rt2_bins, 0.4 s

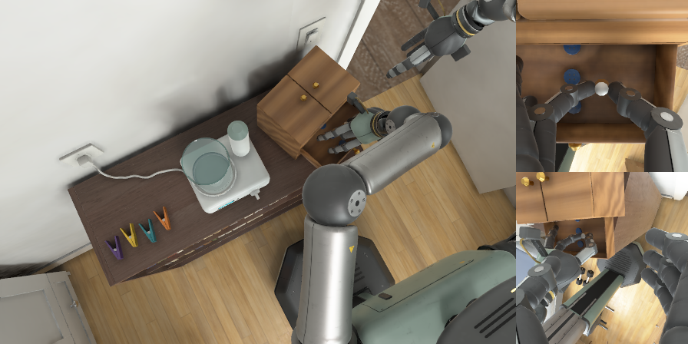R 551 -252 1320, 11 49 -87, 29 -85 -44, 85, tips 0 -52 145, 23 50 147, 0 50 147, -23 50 147. L 507 -121 1157, 38 15 -91, 26 -96 -5, 10, tips 0 14 145, 23 -82 144, 0 -14 146, -23 -77 145. Camera 336 233 2208, 16 -8 -98, -46 -89 0

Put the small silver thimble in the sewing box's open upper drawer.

0 128 128 128 128 128 128 83 128 128 128 128 128 128 128 128 128 128 128 128 128 128 115 128 128 128 255 128 128 128 128 128 128 128 128 128 128 128 128
